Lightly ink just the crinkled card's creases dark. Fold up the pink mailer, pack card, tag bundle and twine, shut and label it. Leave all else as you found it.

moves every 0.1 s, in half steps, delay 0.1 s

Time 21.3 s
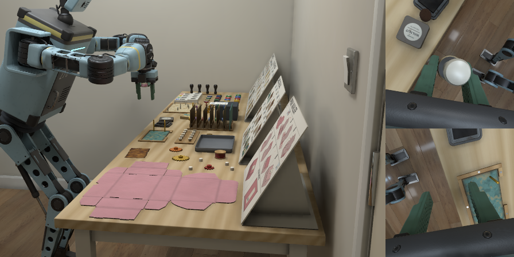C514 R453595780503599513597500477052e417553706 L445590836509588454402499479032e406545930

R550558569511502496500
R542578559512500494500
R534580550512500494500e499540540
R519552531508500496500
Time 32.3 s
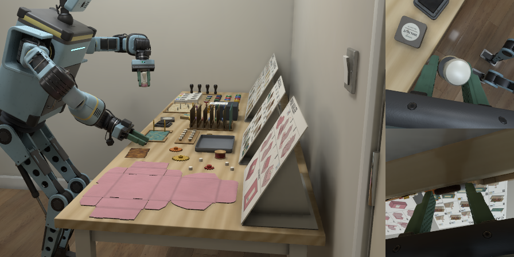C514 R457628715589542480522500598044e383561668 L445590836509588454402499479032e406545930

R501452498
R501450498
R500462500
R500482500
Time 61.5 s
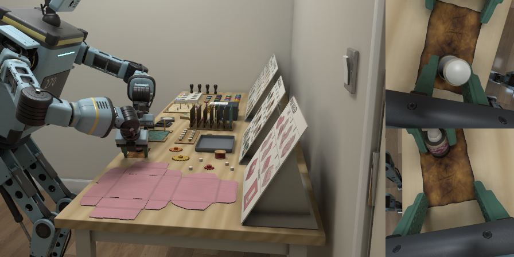C514 R451628674505576565600500493066e383569602 L452629694498588453400500505032e439570795

L501502511
L502502510
L502500510
L501500511
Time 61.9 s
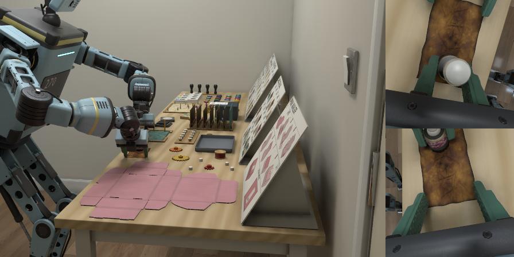C514 R451628674505576565600500493066e383569602 L452629697498588453400500505032e439570796

L501502511
L502502510
L502500510
L501500511
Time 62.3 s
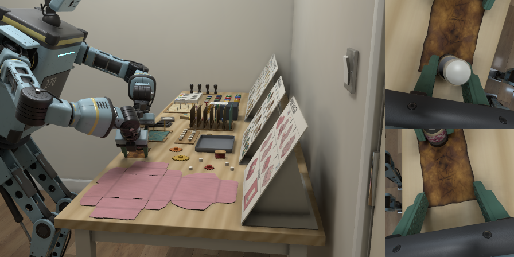C514 R451628674505576565600500493066e383569602 L452629699498588453400500505032e439570799

L501502511
L502502510
L502500510
L501502511
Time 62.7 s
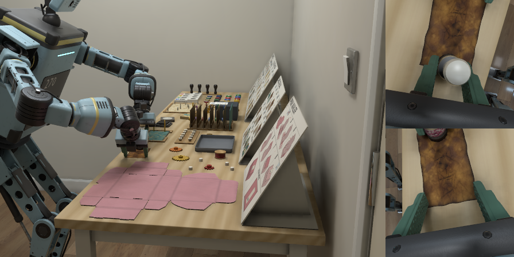C514 R451628674505576565600500493066e383569602 L452629701498588453400500505032e439570801

L501502511
L502502510
L502502507
hold
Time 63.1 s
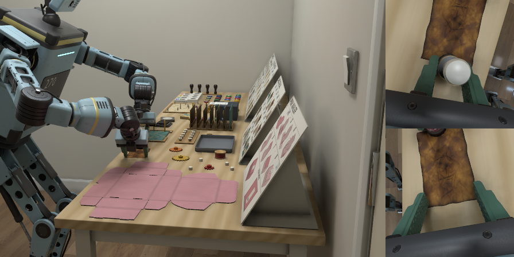C514 R451628674505576565600500493066e383569602 L452629704498588453400500505032e438570803

hold
hold
R500496500 L500468500
R498482499499500502490 L502438491
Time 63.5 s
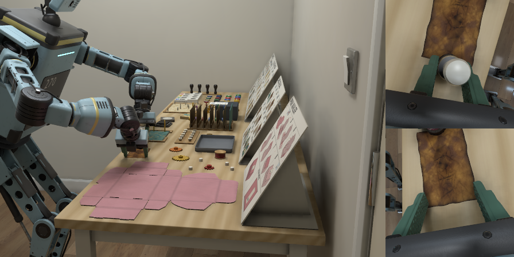C514 R451628674505576565600500493066e383569602 L452629704498588453400500505032e438570804

R489478501500500500490 L511446458
R476486501500500500460 L514478429
R470492502500500500460 L510494443
R473496501500500500460
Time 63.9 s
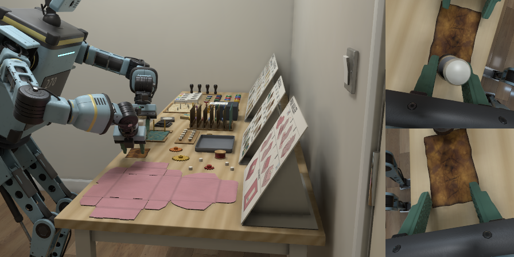C514 R448624674504576565600500493048e381567601 L454619696497588453400500505032e440566796

R482508503
R493518502 L503500497
R498518499 L509500456e501492454
R500512497 L517502419
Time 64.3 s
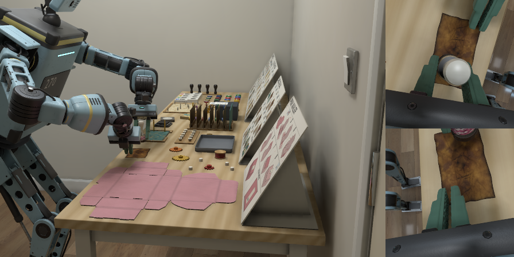C514 R444626675504576564600500493006e379568600 L455619692498588453400500505032e440565790

R500510497 L512514415500498500500
R500508500 L505530433
L501540457
R499504502500500500497 L500538474
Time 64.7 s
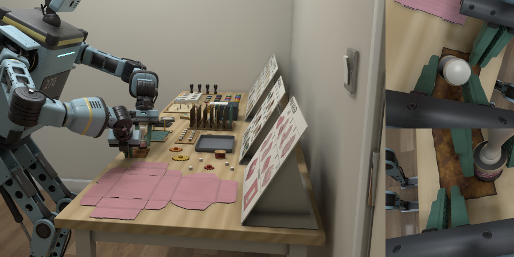C514 R444628674504576565600500493006e379568600 L457622677497588453400499505032e438567776

L500528487
R499504502500500500507 L498518496
hold
L502502501
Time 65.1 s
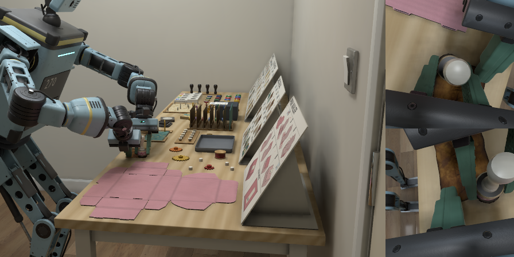C514 R444628674505576565600500493000e378568600 L457629673498588453400500504032e435570771

R500504500
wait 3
R500508500
R500510500
R500512500
hold
hold
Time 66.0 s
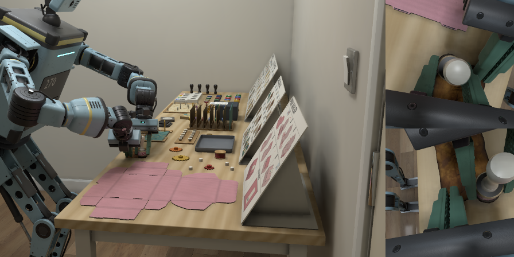C514 R444628674505576565600500493003e378568600 L457629673498588453400500504032e435570771

hold
L502502501
L502504504
hold
L503502505
L502502507
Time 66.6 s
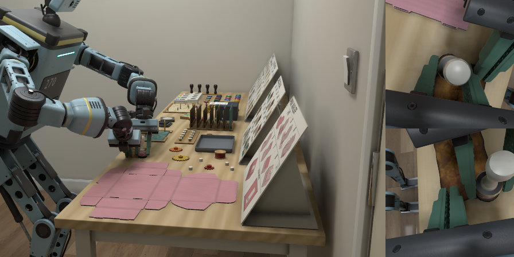C514 R444628674505576565600500493003e378568600 L457629674498588453400500504032e435570772

L502502507
L501502506
L501502508
L501502511
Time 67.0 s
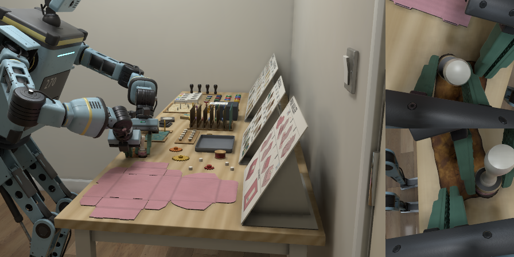C514 R444628674505576565600500493003e378568600 L457629675498588453400500504032e436570773

L501500511
L501502508
L501502508
L502500510
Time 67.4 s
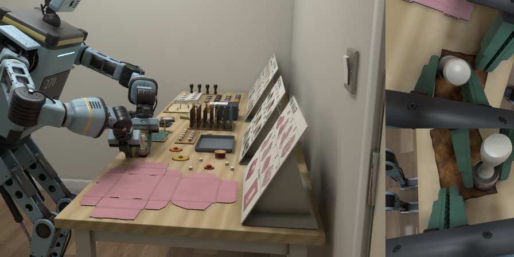C514 R444628674505576565600500493003e378568600 L457629678498588453400500504032e436570776

L503500513
L502502510
L502502510
L501500511
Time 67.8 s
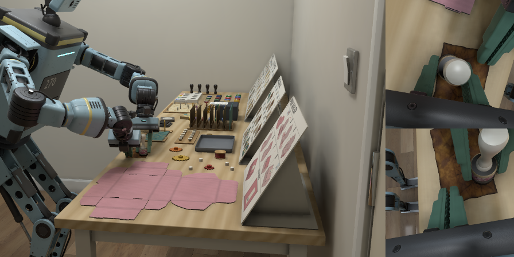C514 R444628674505576565600500493003e378568600 L457629680498588453400500504032e437571779

L501500511
L501502508
L502502510
L502500510
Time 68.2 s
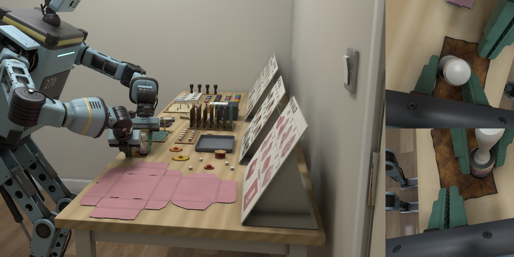C514 R444628674505576565600500493003e378568600 L458629682498588453400500504032e437571781

L502500510
L502502510
L501502511
L501500511
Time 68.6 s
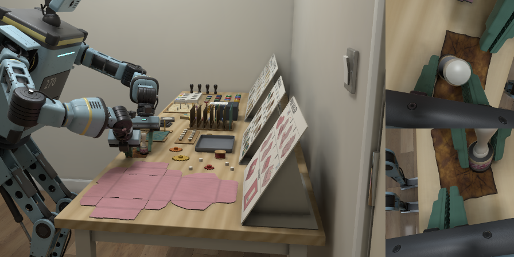C514 R444628674505576565600500493003e378568600 L458629685498588453400500504032e438571783

L501502511
L502502510
L502502510
L502500510
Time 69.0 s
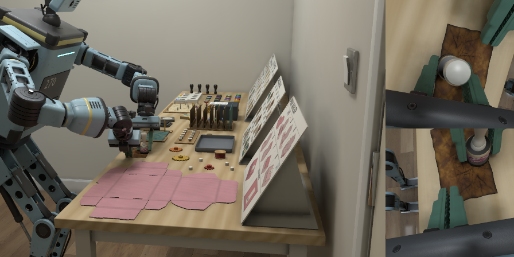C514 R444628674505576565600500493003e378568600 L458629687498588453400500504032e438571786

L501500511
L502502510
L502502510
L501500511
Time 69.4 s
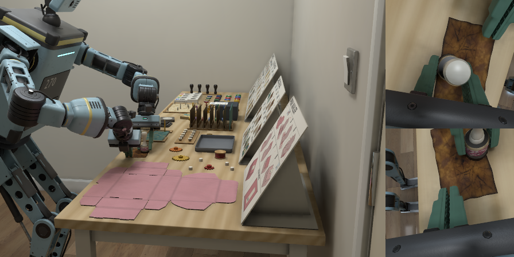C514 R444628674505576565600500493003e378568600 L458629689498588453400500504032e438571788

L501502511
L502502510
L502500510
L502502510
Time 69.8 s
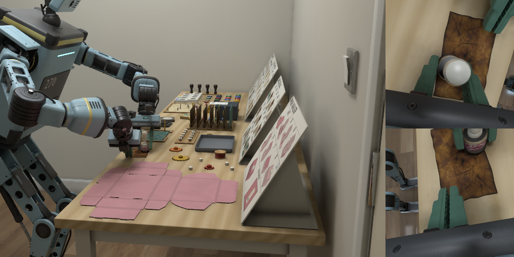C514 R444628674505576565600500493003e378568600 L458629692498588453400500504032e438571791

L502502510
L501500511
L503502513
L502502510
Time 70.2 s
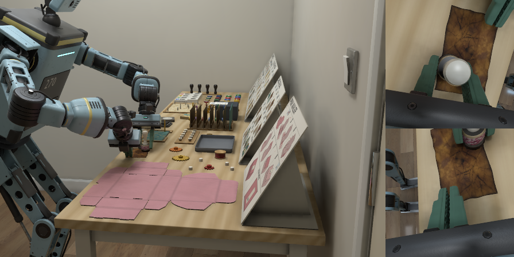C514 R444628674505576565600500493003e378568600 L458629694498588453400500504032e438572793

L502500510
L501502511
L501502511
L502502510
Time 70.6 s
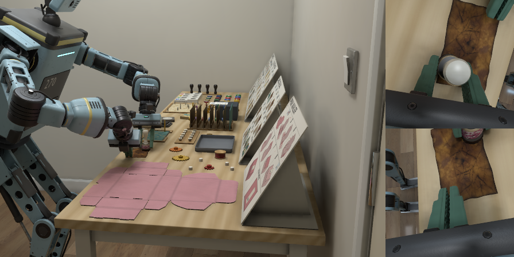C514 R444628674505576565600500493003e378568600 L458629696498588453400500504032e438572795

L502502510
L501502511
L501502511
L502502510
